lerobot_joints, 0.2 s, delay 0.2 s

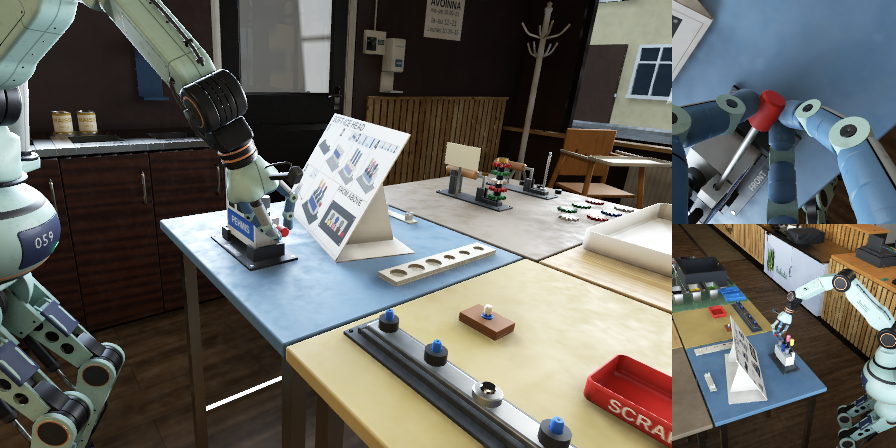R joints 27 40 82 38 44 94, 584 -203 99, 34 24 -91, -76 -50 -41, 8, tips 0 -26 146, 5 1 147, -5 1 147. Torso joints 256. Base. Camera 643 -948 378, 6 94 -33, 100 -5 4
{"j1.pos": 26.9, "j2.pos": 39.9, "j3.pos": 82.4, "j4.pos": 38.0, "j5.pos": 44.0, "j6.pos": 93.9, "grip.pos": 6, "thumb_x.pos": 0.0, "thumb_y.pos": -26.4, "thumb_z.pos": 145.9, "index_x.pos": 4.9, "index_y.pos": 1.1, "index_z.pos": 147.1, "middle_x.pos": -4.9, "middle_y.pos": 1.0, "middle_z.pos": 146.9, "t1.pos": 255.7, "forward.pos": 0.0, "left.pos": 0.0, "turn_left.pos": 0.0}

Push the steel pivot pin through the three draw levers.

{"j1.pos": 24.3, "j2.pos": 35.0, "j3.pos": 92.2, "j4.pos": 40.7, "j5.pos": 39.4, "j6.pos": 92.2, "grip.pos": 19, "thumb_x.pos": 0.0, "thumb_y.pos": -4.3, "thumb_z.pos": 136.2, "index_x.pos": -25.7, "index_y.pos": -14.3, "index_z.pos": 121.3, "middle_x.pos": 25.0, "middle_y.pos": -14.5, "middle_z.pos": 121.1, "t1.pos": 255.7, "forward.pos": -0.1, "left.pos": 0.2, "turn_left.pos": 0.0}
